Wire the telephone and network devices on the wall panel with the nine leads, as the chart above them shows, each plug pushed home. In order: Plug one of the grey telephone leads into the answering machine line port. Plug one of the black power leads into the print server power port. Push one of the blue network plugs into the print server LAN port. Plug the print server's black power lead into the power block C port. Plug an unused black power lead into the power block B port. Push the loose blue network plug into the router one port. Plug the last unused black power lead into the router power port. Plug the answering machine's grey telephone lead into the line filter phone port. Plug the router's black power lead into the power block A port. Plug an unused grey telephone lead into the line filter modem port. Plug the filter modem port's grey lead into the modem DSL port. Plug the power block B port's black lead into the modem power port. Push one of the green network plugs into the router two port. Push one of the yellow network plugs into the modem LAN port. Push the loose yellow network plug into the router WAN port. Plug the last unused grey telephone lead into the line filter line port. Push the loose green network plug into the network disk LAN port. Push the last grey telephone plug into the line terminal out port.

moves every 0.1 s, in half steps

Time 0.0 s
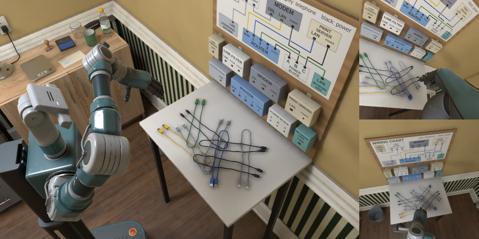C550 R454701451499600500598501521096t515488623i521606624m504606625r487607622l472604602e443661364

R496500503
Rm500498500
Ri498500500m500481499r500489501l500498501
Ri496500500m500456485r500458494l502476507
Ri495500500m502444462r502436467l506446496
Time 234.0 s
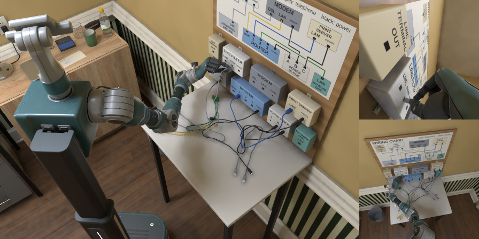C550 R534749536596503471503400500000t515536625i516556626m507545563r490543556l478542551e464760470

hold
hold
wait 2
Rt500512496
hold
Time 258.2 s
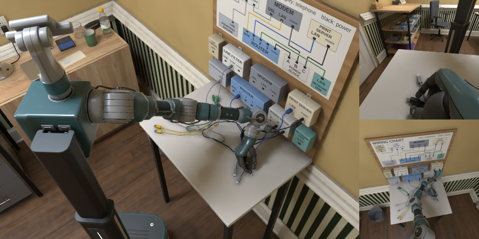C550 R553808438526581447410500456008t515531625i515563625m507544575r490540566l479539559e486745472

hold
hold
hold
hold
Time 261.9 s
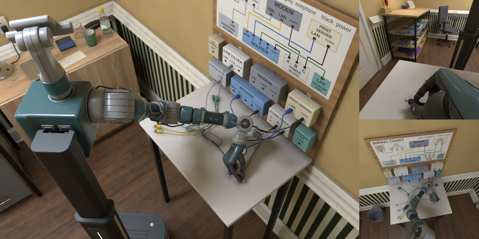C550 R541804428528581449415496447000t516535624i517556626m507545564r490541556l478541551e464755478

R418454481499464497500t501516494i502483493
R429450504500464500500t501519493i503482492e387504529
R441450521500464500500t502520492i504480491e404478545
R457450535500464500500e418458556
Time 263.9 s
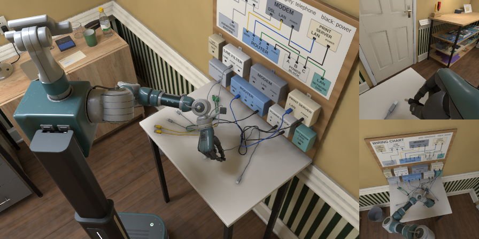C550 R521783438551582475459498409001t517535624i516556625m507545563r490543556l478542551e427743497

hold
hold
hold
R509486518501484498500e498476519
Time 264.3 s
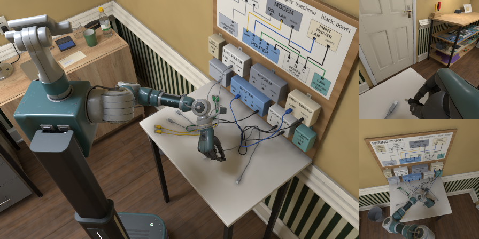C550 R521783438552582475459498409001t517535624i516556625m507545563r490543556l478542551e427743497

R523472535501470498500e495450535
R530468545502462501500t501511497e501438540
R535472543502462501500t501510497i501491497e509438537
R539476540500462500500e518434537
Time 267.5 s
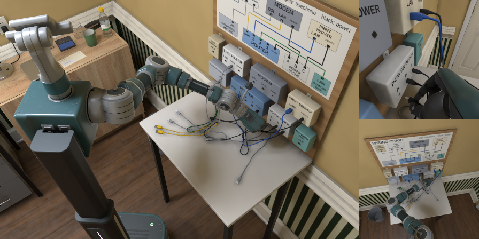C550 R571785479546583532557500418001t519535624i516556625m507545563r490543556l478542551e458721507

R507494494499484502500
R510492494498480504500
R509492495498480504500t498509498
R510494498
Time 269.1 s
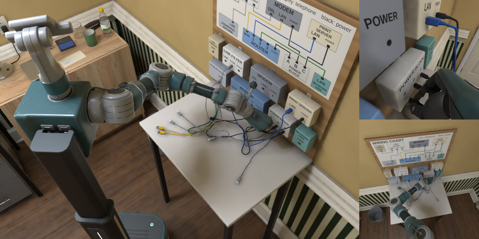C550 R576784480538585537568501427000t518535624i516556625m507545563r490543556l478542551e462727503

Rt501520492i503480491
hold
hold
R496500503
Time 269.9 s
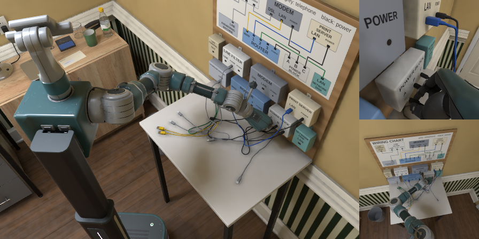C550 R576784480538585537568501427000t518536624i517556625m507545563r490543556l478542551e461727503

R494498495t504520492i503480491
R493500492t502517494i502483493
R491498491t501511497i501490497
R492498494t500508497i501492497
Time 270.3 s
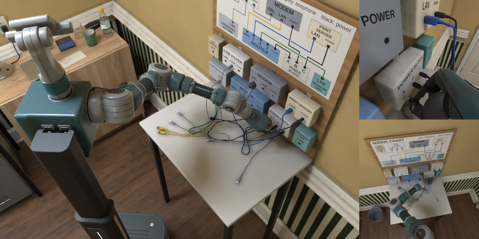C550 R575784480538585537569501427000t519535624i516556625m507545563r490543556l478542551e460727503

hold
hold
hold
hold
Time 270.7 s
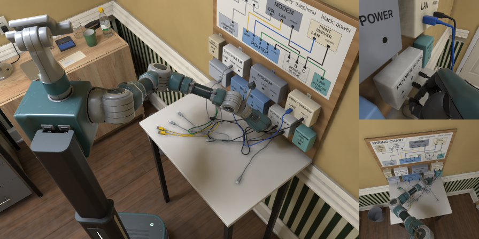C550 R574784480538585537569501427001t519535624i516556625m507545563r490543556l478542551e460727503

hold
hold
R498498499
R500498500
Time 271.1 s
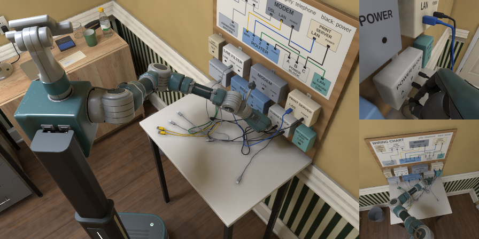C550 R574784480538585537569501427001t519535624i516556625m507545563r490543556l478542551e460727503

R502498501
R504498502
R503498504t499509498
R501498503
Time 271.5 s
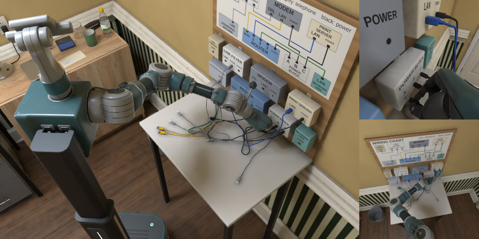C550 R575784480538585537569501427001t519535624i516556625m507545563r490543556l478542551e461727503

R502498501
R500500500
Rt501510497i502490497
Rt501512496i502488496
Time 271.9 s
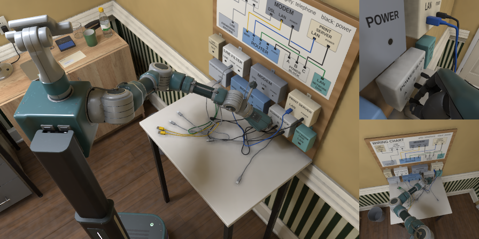C550 R576784481538585537568501427001t518535624i516556625m507545563r490543556l478542551e461727503

Rt501514495i502486495
Rt502516494i503484493
Rt502518493i504482492
Rt502520492i504480491
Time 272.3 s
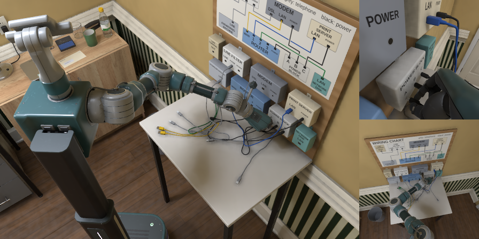C550 R576784481538585537568501427000t518536624i518556625m507545563r490543556l478542551e461727503

Ri502479491
R498498504t501519493i500478490
Rt501517494i503482493
Rt502519493i504480491
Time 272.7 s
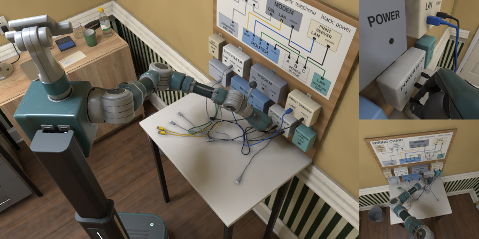C550 R576784481538585537568501427000t518536624i516556625m507545563r490543556l478542551e461727503

hold
Ri504479491
R495498497
R494498495
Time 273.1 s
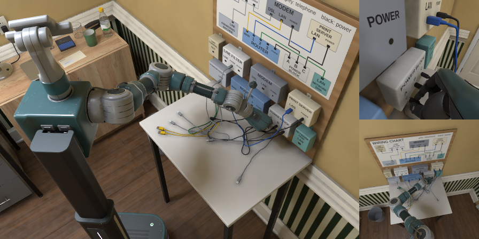C550 R576784481538585537568501427000t518536624i516556625m507545563r490543556l478542551e461727503

R492498494t501516494i503483493
R491498491t500510497i502489496
Rt499507498i501491497
R495498496
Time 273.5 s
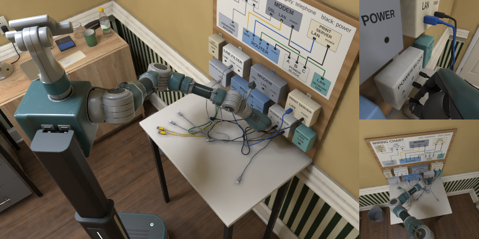C550 R575784480538585537569501427000t518535624i516556625m507545563r490543556l478542551e460727503

Rt499509497
Rt500509497
hold
hold
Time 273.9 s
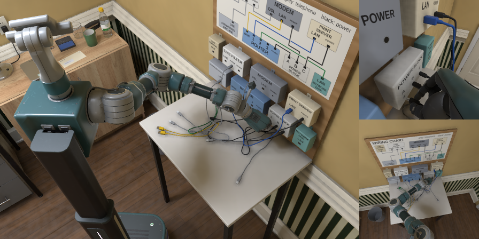C550 R575784480538585537569501427001t518535624i516556626m507545563r490543556l478542551e460727503

hold
hold
hold
hold
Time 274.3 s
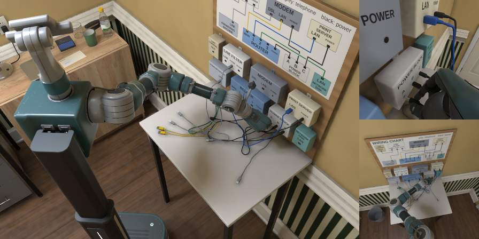C550 R575784480538585537569501427001t518535624i516556626m507545563r490543556l478542551e460727503

R495500496507498490500
R494502493513498482500
R496502494509498485500t500510497i502489496
R501498498t500508498i501490497
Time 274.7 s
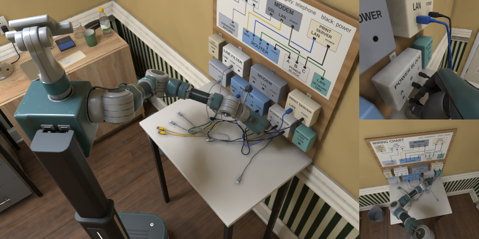C550 R574784479544579542569499428001t518535624i516556626m507545563r490543556l478542551e457734501

R503498504501500498500
R503500504
R501500503t500509497
R500498500
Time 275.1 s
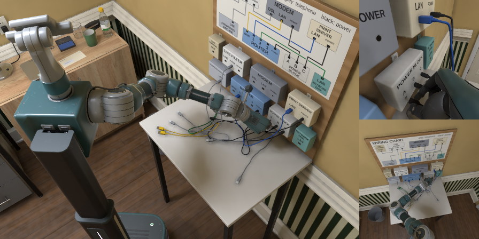C550 R575785481545579542569499428001t518534624i516556626m507545563r490543556l478542551e457734501

hold
hold
Rt501510497i502490496
Rt500509497
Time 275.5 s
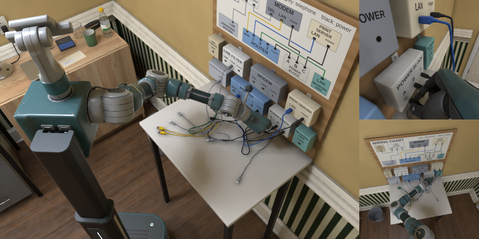C550 R576784480545579542569499428001t518535624i516556626m507545563r490543556l478542551e457733501

hold
Ri501491497
R497496501
hold
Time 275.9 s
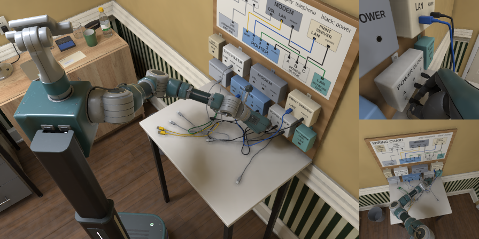C550 R576784481545579542569499428001t518535624i516556626m507545563r490543556l478542551e457733501

hold
hold
R496498498
R494498495t500509497i502489496
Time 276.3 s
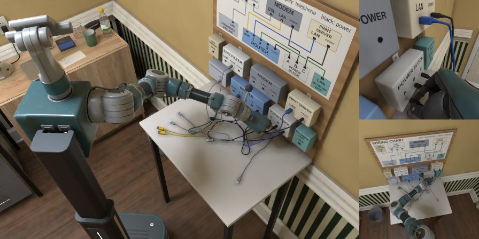C550 R575784481545579542569499428001t518535624i516557626m507545563r490543556l478542551e457733501

R490498493t500508498i502490497
R490498493
hold
Rt500509497
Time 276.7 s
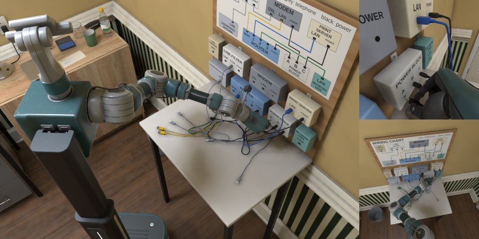C550 R574784480545578542569499428001t517534624i517556626m507545563r490543556l478542551e456734501

R497500496
hold
hold
hold
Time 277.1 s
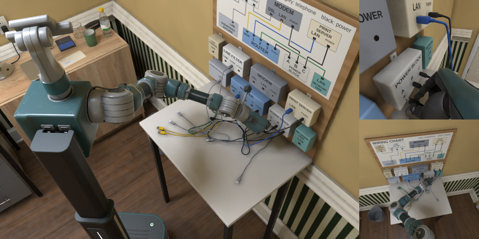C550 R574784480545578542569499428001t517535624i517556626m507545563r490543556l478542551e456734501

R497498496
hold
hold
hold
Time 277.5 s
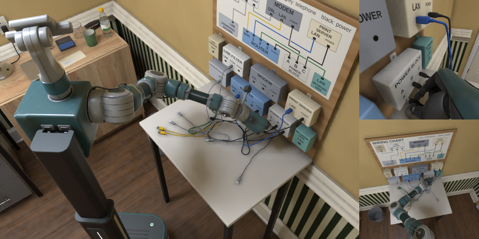C550 R574784480545578542569499428001t517535624i517556626m507545563r490543556l478542551e456734501

R497498496
hold
hold
R498498499500502500500
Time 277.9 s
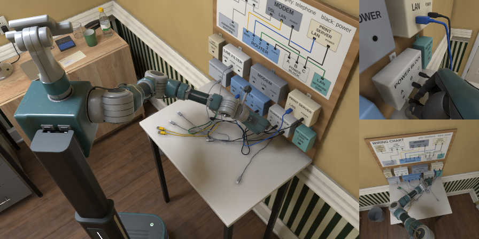C550 R574784480545578542569499428001t517535624i517556626m507545563r490543556l478542551e456734501

R500496500497510505500
R501492503493516510500
R502492505493512510500t501510497i501490496
R501496503
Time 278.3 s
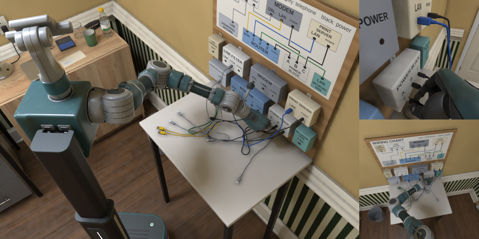C550 R575784480544582536563500423001t517535624i516556626m507545563r490543556l478542551e460724505

Rt501509497i501491496
hold
Ri501491497
hold
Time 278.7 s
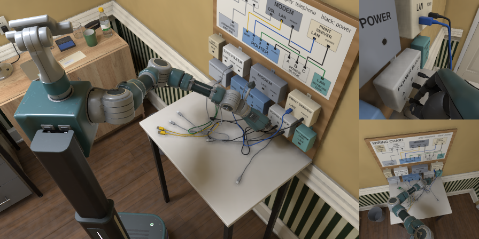C550 R575784480544583535563500422001t518535624i516556625m507545563r490543556l478542551e460723505

hold
hold
hold
R499498497
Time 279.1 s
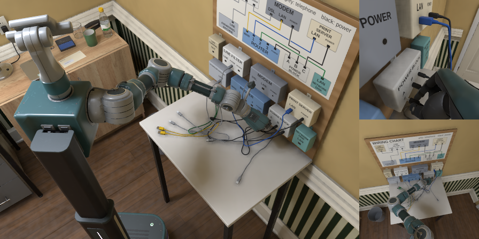C550 R575784480544583535563500423001t518535624i516556625m507545563r490543556l478542551e460723505

R498498499
R500498500
R502498501
R502498501
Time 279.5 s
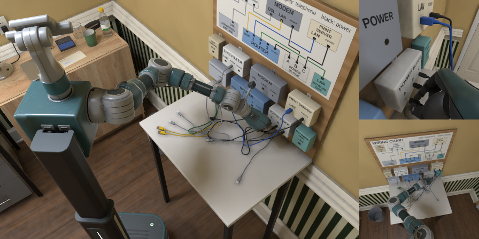C550 R575784481544583535563500423001t518535624i516556625m507545563r490543556l478542551e461723505

R502498501
hold
Rt501511497i502488496
Rt502513496i503486495
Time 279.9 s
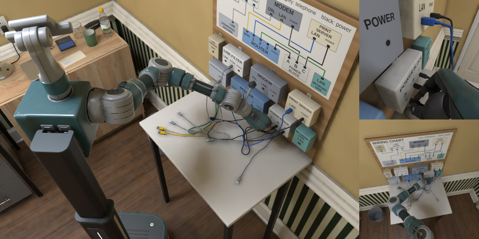C550 R576784481544583535563500422001t517535624i516556626m507545563r490543556l478542551e462722505

Rt502515495i503484494
Rt502517494i503482492
Rt503519493i503480491
Rt503520493i504480491
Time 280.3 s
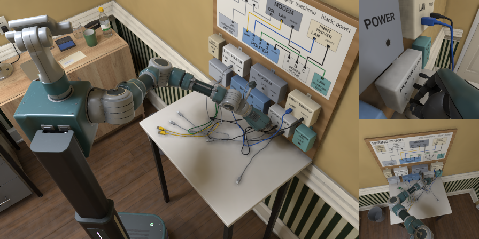C550 R576784481544583535563500422000t517535624i516555625m507545563r490543556l478542551e462722505

hold
hold
hold
R496500498509500491500
R495502497516500481500
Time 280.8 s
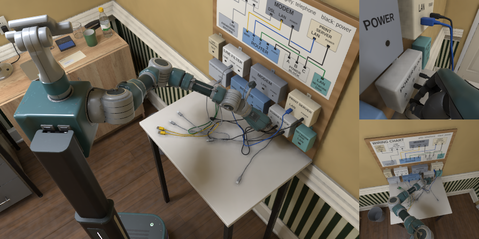C550 R576784481544582536563500422000t517535624i516555625m507545563r490543556l478542551e461724505

R494504495517500477500
R495502496517500477500t502514495i503486494
R495504496519500478500t501508497i502492497
R495502496519500478500
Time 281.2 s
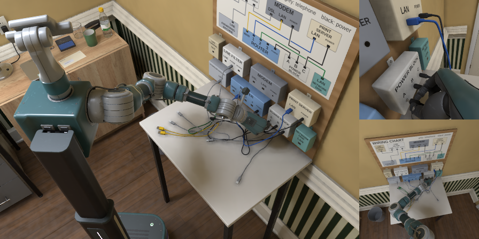C550 R576784481557568546563500422000t518535624i517556625m507545563r490543556l478542551e453738499

R497502496517500477500t498509498i501490497
R497502496517500477500
R496502498511500485500
R496500498505500494500
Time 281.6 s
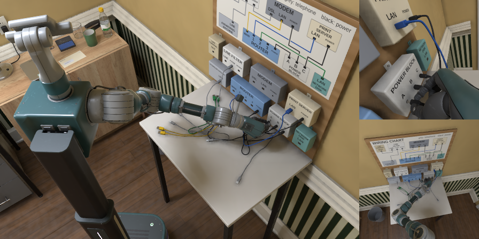C550 R576785481566554553563500422001t515535625i516556626m507545563r490543556l478542551e448749492

R498498499t501510497i502489496
hold
hold
Rt501513496i502486495
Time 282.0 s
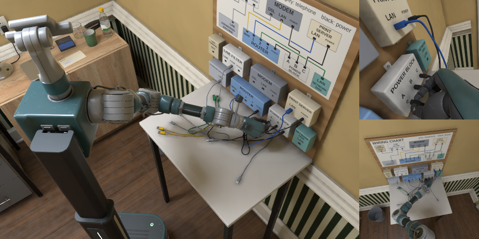C550 R576785481566553553563500422001t515535625i516556626m507545563r490543556l478542551e447749491

Rt501515495i502484494
Rt501512496i502487496
Rt501513496i502486495
R497496501t502514495i503485494
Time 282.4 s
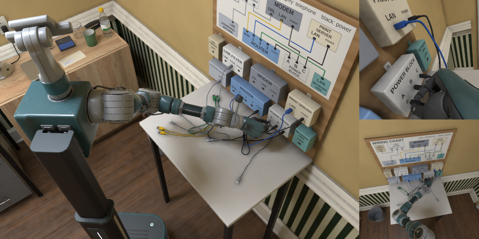C550 R576785481566553553563500422000t515535624i516556626m507545563r490543556l478542551e448749491

R498494504
R500496504t501516495i503483494
R502496505t502519493i503480492
Rt502522492i504477490
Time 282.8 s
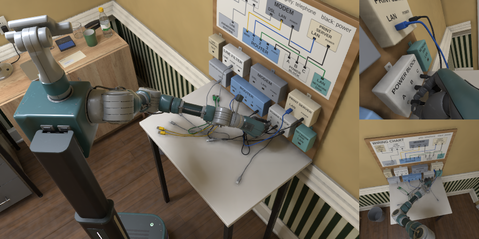C550 R576784481566553553563500422000t515536624i517556626m507545563r490543556l478542551e448748492

Rt503524490i503474487
R498500504t504526489i502471486
Rt505529487i505469484
Rt506529487
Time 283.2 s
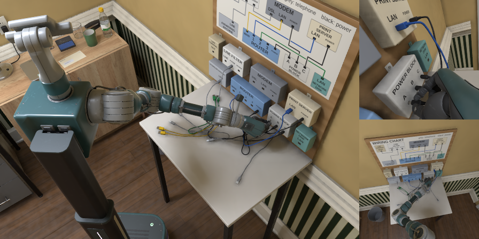C550 R576784481566553553563499422000t512536624i517556626m507545563r490543556l478542551e448748492

hold
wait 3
R498500508
R499502513
hold
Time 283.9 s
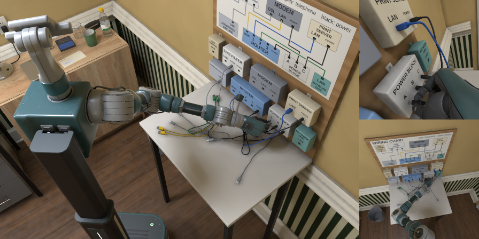C550 R576784481567553553563499422000t512537624i516556626m507545563r490543556l478542551e448748493

hold
hold
hold
R497502512
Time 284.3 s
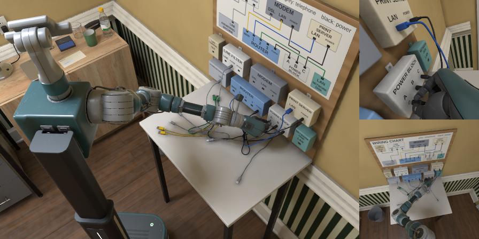C550 R576784481567553553562499422000t512537624i516556626m507545563r490543556l478542551e448748493

R497504516
hold
hold
hold
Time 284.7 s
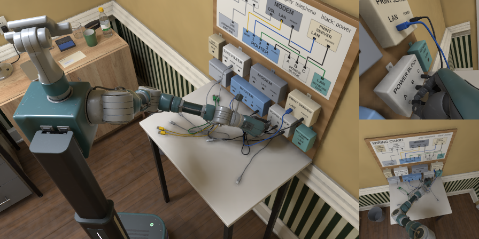C550 R576784481567553552562499422000t512537624i516556626m507545563r490543556l478542551e448747493

R499504517
R500504520
R500506520
hold
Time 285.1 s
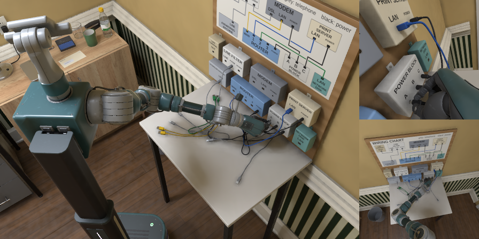C550 R576784482567553552562499422000t512537624i516556626m507545563r490543556l478542551e448747493

hold
hold
R501506522
R502506523
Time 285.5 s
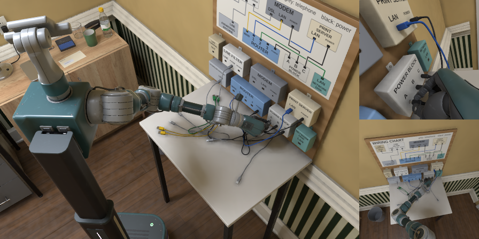C550 R576784482567553552562499421000t512537624i516556626m507545563r490543556l478542551e448747493

hold
hold
hold
hold
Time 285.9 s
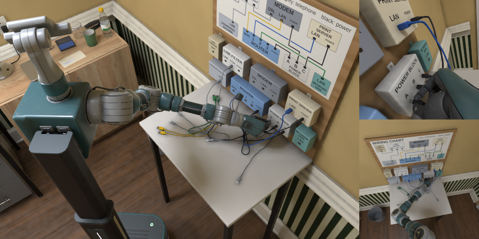C550 R576784482567553552562499422000t512537624i516556626m507545563r490543556l478542551e448747494

R499506522
R501506522
R502508523
R501508525
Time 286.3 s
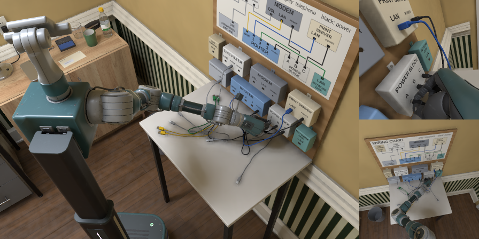C550 R576784482567553552562499421000t512537624i516556626m507545563r490543556l478542551e449746494

hold
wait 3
R502508523
R504508524
hold
